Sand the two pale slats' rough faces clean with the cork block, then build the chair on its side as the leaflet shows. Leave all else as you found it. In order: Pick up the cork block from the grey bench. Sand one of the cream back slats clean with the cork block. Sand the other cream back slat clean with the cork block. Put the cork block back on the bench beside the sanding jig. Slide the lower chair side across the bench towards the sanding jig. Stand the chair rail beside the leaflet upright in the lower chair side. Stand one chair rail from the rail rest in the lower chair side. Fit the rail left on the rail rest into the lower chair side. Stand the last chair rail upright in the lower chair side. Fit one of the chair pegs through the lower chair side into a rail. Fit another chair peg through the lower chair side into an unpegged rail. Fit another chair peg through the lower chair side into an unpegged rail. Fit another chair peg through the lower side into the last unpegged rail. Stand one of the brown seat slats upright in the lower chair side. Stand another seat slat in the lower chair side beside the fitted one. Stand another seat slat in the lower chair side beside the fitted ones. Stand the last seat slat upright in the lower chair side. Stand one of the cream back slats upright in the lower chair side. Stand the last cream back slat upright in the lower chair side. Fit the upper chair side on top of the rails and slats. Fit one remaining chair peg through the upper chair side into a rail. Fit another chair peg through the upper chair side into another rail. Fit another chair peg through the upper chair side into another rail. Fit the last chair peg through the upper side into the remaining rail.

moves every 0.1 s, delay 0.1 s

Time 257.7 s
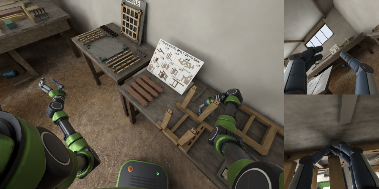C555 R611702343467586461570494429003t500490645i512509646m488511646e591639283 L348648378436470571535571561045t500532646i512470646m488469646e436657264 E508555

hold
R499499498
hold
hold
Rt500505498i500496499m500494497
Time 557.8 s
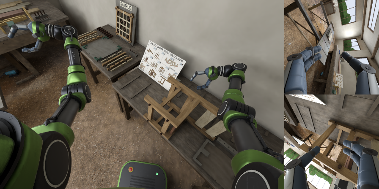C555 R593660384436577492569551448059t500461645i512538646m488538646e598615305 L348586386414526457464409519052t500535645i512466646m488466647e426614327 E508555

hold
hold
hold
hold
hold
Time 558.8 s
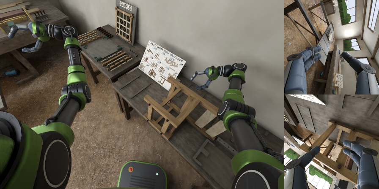C555 R593660384436577492568551448059t500461645i512538646m488538646e597615304 L348586386414526457464409519052t500535645i512466646m488466647e426614327 E508555

hold
hold
hold
hold
hold
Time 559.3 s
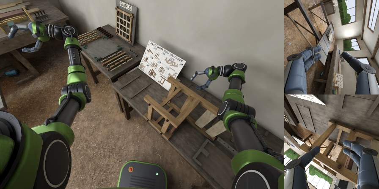C555 R593660384436577492568551448059t500461645i512538646m488538646e597615304 L348586386414526457464409519052t500535645i512466646m488466647e426614327 E508555

done
